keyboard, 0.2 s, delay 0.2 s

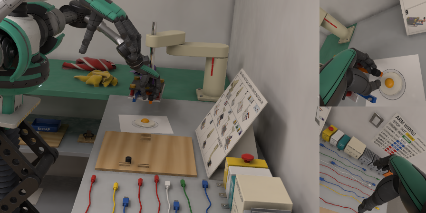R -94 257 1175, 0 100 0, 100 0 -7, 96, tips 15 -12 123, 21 106 124, 4 106 125, -13 107 122, -28 104 102. L 4 596 1972, -1 100 1, -81 0 -59, 25, tips 15 -28 125, 21 -71 126, 6 -66 125, -10 -41 61, -22 -40 55. Base. Camera 713, 2 31 95, 100 -8 0

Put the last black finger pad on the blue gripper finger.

L> r20 s6 e1 z6 ring 0 0 1
